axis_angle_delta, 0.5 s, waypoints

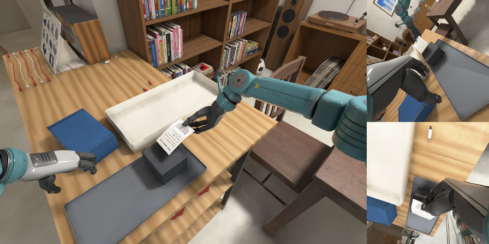R 553 -12 154, -20 95 -26, 6 -25 -97, 0, tips 15 40 124, 20 50 125, 5 51 125. L 351 273 172, 13 11 -99, -64 77 0, 70, tips 15 -4 125, 21 -89 125, 4 -89 126. Base. Head 0 46. Camera 138 0 597, 70 0 -72, 0 -100 0

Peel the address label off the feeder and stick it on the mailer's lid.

right position: 0.0 0.0 0.0; thumb: 0.2 1.3 -0.5; index: 0.0 -0.9 -0.4; middle: 0.0 -0.4 -0.2
left position: 0.0 0.0 0.0; gripper: 7.0; thumb: 0.0 -0.1 0.0; index: 0.0 0.0 0.0; middle: 0.0 0.0 0.0
base: -2.7 2.8 -1.9
head: 0.1 0.0
